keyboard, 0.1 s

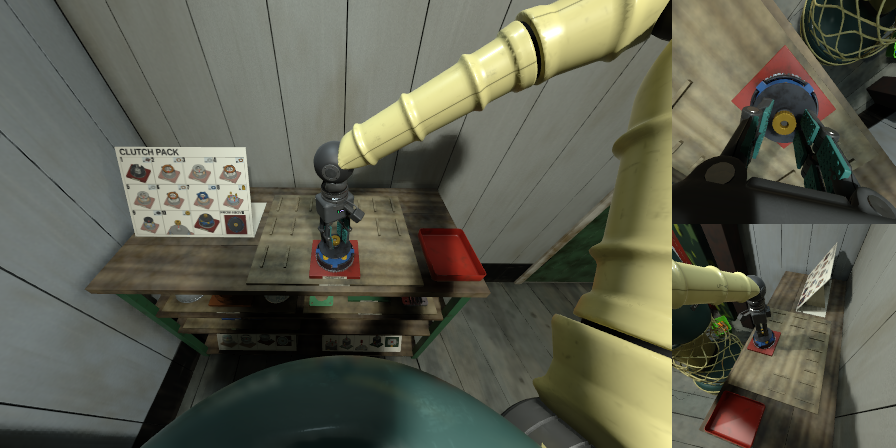R -3 471 423, 0 100 0, -86 0 -50, 39. Base. Head -5 45. Camera 1395, 0 71 71, 100 0 0

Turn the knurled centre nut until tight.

> q11
